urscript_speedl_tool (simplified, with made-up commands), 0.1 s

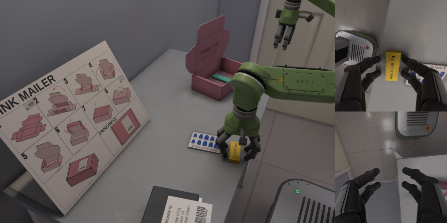R 496 492 1145, 0 100 0, -51 0 -86, 50, tips 19 -33 147, 18 33 147, -18 33 147, -18 -34 147. L 204 596 597, 2 100 7, -98 1 21, 47, tips 19 31 146, 18 -31 147, -18 -31 147, -18 31 146. Base. Camera 612, 0 60 80, 100 0 0

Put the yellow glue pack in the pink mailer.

right: speedl(in_tool([0.000, 0.000, 0.000, 0.00, 0.00, 0.00]), a=5)
right: rq_move(154)
right: set_thumb([0.000, 0.000, 0.000])
right: set_index([0.000, 0.000, 0.000])
right: set_middle([0.000, 0.000, 0.000])
right: set_ring([0.000, 0.000, 0.000])
left: speedl(in_tool([0.000, 0.000, 0.000, 0.00, 0.00, 0.00]), a=5)
left: rq_move(161)
left: set_thumb([0.000, 0.000, 0.000])
left: set_index([0.000, 0.000, 0.000])
left: set_middle([0.000, 0.000, 0.000])
left: set_ring([0.000, 0.000, 0.000])
set_base([0.000, 0.000, 0.00])
